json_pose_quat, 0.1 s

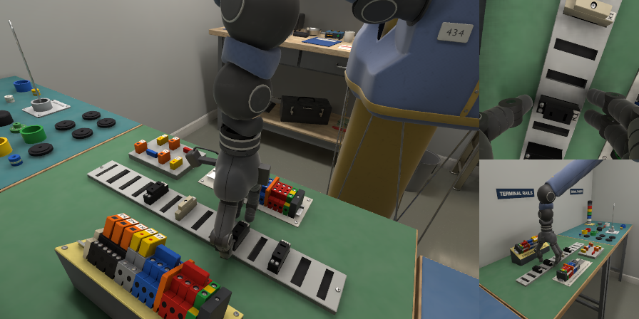R 652 -490 35, 1 0 -100, -99 10 0, 71, tips 0 -47 176, 15 46 178, -15 46 178. Camera 983 -429 418, -81 -15 -56, -21 98 5
{"arm": {"position": [0.652, -0.490, 0.035], "rotation": [0.004, -0.670, 0.742, 0.000], "gripper": 0.071, "thumb": [0.000, -0.047, 0.176], "index": [0.015, 0.046, 0.178], "middle": [-0.015, 0.046, 0.178]}}

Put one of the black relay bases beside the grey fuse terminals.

{"arm": {"position": [0.652, -0.490, 0.034], "gripper": 0.059, "thumb": [0.000, -0.036, 0.176], "index": [0.015, 0.059, 0.178], "middle": [-0.015, 0.033, 0.178]}}
